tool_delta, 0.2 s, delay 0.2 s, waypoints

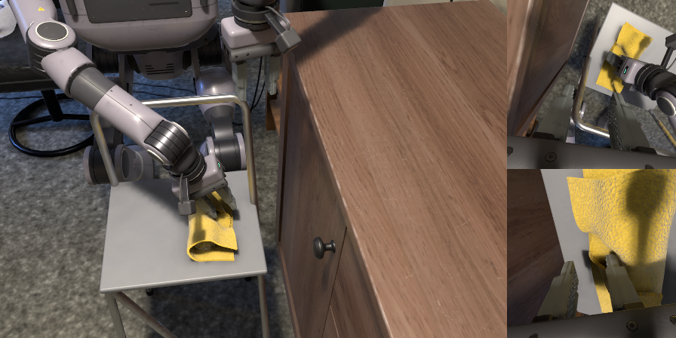R -69 736 618, 39 92 10, -90 40 -17, 35. L 2 463 644, 0 100 0, -94 0 -34, 42. Camera 1277, 0 71 70, 100 0 0

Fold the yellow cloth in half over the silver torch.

R500494454500499500500 L500500500500500500500
